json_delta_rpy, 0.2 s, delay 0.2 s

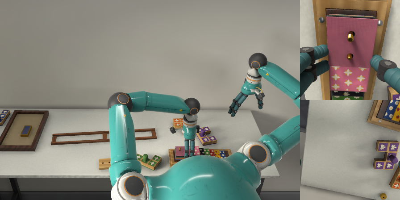R 378 -392 213, 0 1 -100, 0 100 1, 126, tips 0 -75 146, 12 74 147, -12 74 147. L 376 -119 54, -2 -2 -100, 94 -33 -1, 51, tips 0 34 145, 12 -34 147, -12 -34 147. Base. Camera -578 433 1063, 77 -30 -57, -35 -94 2

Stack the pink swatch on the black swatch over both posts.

{"left": {"grip": 0.29, "thumb": {"thumb_x": 0.0, "thumb_y": 2.4, "thumb_z": 1.7}, "index": {"index_x": 0.0, "index_y": -1.2, "index_z": 0.2}, "middle": {"middle_x": 0.0, "middle_y": -2.2, "middle_z": 0.4}}}
